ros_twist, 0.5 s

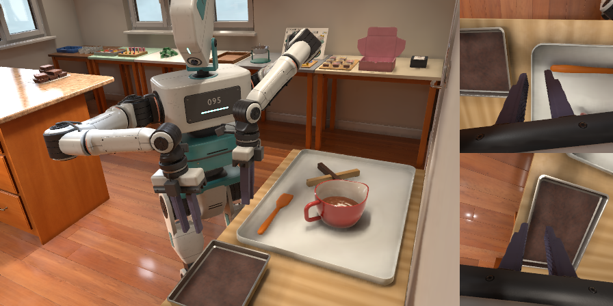R 475 -225 157, 10 10 -99, 70 70 14, 28. L 424 -32 156, 9 -9 -99, -71 70 -13, 28. Base. Camera 1258 -444 762, -82 36 -44, 43 90 -7

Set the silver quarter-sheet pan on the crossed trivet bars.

right_twist: {linear: {x: 0.002, y: 0.003, z: 0.000}, angular: {x: 0.00, y: 0.00, z: 0.00}}
right_gripper: {position: 0.028}
left_twist: {linear: {x: 0.001, y: 0.003, z: 0.000}, angular: {x: 0.00, y: 0.00, z: 0.00}}
left_gripper: {position: 0.028}
cmd_vel: {linear: {x: 0.000, y: 0.000}, angular: {z: -0.215}}
